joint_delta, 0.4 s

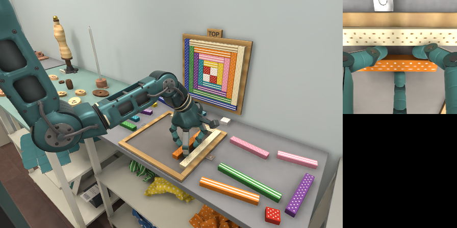R joints -13 2 100 -11 -63 -165, 454 63 23, 1 -1 -100, -100 2 -1, 42, tips 0 -29 152, 26 15 152, -26 15 152. Torso joints 738. Base. Camera 216 -421 472, 31 80 -52, 93 -38 -3

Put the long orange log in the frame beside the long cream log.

R415523473345504577499t500500500i500500500m500500500 B500500500
